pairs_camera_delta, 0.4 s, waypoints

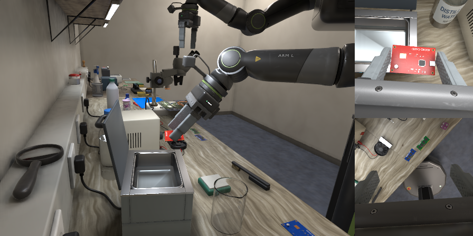R 44 -305 929, -4 96 29, 42 -25 87, 110. L -7 29 546, -66 73 17, -7 -29 95, 69. Camera 1124, 4 -96 -29

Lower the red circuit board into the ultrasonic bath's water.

R: position x=+0 y=+0 z=+0 rotation rx=+0.0 ry=+0.0 rz=+0.1 | L: position x=-38 y=+27 z=-84 rotation rx=+0.1 ry=-2.8 rz=-2.3 grip=-6
